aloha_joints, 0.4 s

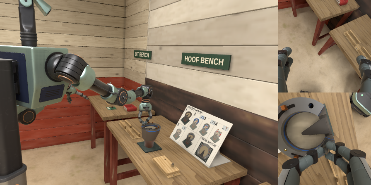R joints 54 5 39 3 -93 -132, 664 -289 176, 0 0 -100, -62 79 0, 2, tips 0 -10 144, 12 10 146, -12 8 146. L joints 5 0 126 0 -89 111, 546 235 279, 67 -1 -75, 27 -93 25, 126, tips 0 75 145, 12 -74 147, -12 -74 147. Torso joints 840. Base. Camera -456 -837 675, 86 46 -22, 48 -87 4
[0.085, -0.006, 2.196, 0.001, -1.550, 1.944, 1.00, 0.000, 0.075, 0.145, 0.012, -0.074, 0.147, -0.012, -0.074, 0.147, 0.938, 0.087, 0.687, 0.051, -1.627, -2.303, 0.02, 0.000, -0.010, 0.144, 0.012, 0.010, 0.146, -0.012, 0.008, 0.146, 0.840, 0.000, 0.000, 0.000]

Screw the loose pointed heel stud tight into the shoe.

[0.085, -0.006, 2.197, 0.001, -1.550, 1.945, 1.00, 0.000, 0.074, 0.146, 0.012, -0.073, 0.146, -0.012, -0.073, 0.147, 0.937, 0.088, 0.689, 0.053, -1.630, -2.004, 0.00, 0.000, 0.005, 0.137, 0.012, -0.002, 0.141, -0.012, -0.004, 0.140, 0.840, 0.000, 0.000, 0.000]
